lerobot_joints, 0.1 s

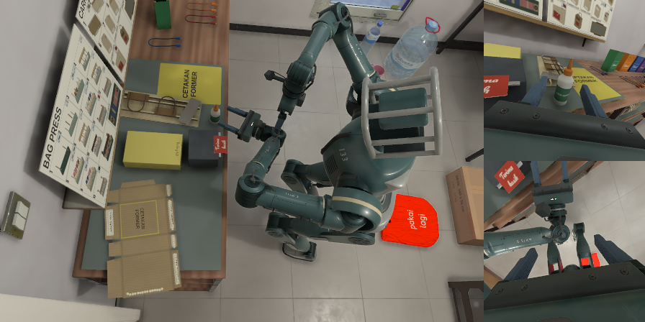R joints 126 24 -90 105 -55 96 -97, 341 -44 244, 0 0 -100, 0 -100 0, 110. L joints 87 8 -114 106 -4 -92 -67, 532 -45 84, 99 -11 -7, -11 -99 1, 64. Torso joints 264. Base. Camera 391 638 1259, 2 -41 -91, -94 -31 12
{"right_j1.pos": 126.0, "right_j2.pos": 24.1, "right_j3.pos": -89.7, "right_j4.pos": 104.7, "right_j5.pos": -54.5, "right_j6.pos": 95.6, "right_j7.pos": -97.4, "right_grip.pos": 100, "left_j1.pos": 87.4, "left_j2.pos": 7.9, "left_j3.pos": -113.9, "left_j4.pos": 106.3, "left_j5.pos": -4.5, "left_j6.pos": -92.5, "left_j7.pos": -67.0, "left_grip.pos": 58, "t1.pos": 264.0, "forward.pos": 0.0, "left.pos": 0.0, "turn_left.pos": 0.0}

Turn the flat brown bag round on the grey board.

{"right_j1.pos": 126.0, "right_j2.pos": 24.2, "right_j3.pos": -89.7, "right_j4.pos": 104.8, "right_j5.pos": -54.5, "right_j6.pos": 95.6, "right_j7.pos": -97.4, "right_grip.pos": 100, "left_j1.pos": 91.3, "left_j2.pos": 10.5, "left_j3.pos": -110.4, "left_j4.pos": 111.5, "left_j5.pos": -0.8, "left_j6.pos": -93.7, "left_j7.pos": -70.1, "left_grip.pos": 58, "t1.pos": 263.9, "forward.pos": 0.0, "left.pos": 0.0, "turn_left.pos": 0.0}
